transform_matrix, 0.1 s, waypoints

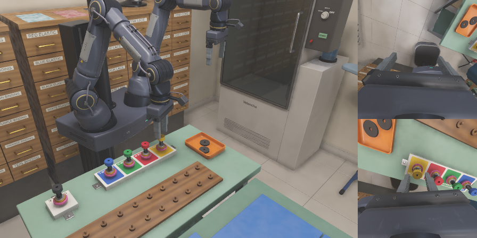R 439 -180 95, 0 0 -100, 15 -99 0, 40. L 443 214 259, 0 0 -100, 0 -100 0, 110. Base. Camera 928 -832 624, -46 73 -50, 84 54 1
right matrix: 0.988 0.153 0.002 0.439 0.153 -0.988 0.001 -0.180 0.002 0.000 -1.000 0.095; gripper: 0.040
left matrix: 1.000 0.000 -0.003 0.443 0.000 -1.000 0.001 0.214 -0.003 -0.001 -1.000 0.259; gripper: 0.110
base: 0.000 0.000 0.000

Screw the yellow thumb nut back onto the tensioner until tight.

right matrix: 0.935 0.355 0.001 0.436 0.355 -0.935 0.000 -0.185 0.001 0.000 -1.000 0.131
left matrix: 1.000 0.000 -0.001 0.443 0.000 -1.000 0.001 0.213 -0.001 -0.001 -1.000 0.260
base: 0.001 0.000 0.000
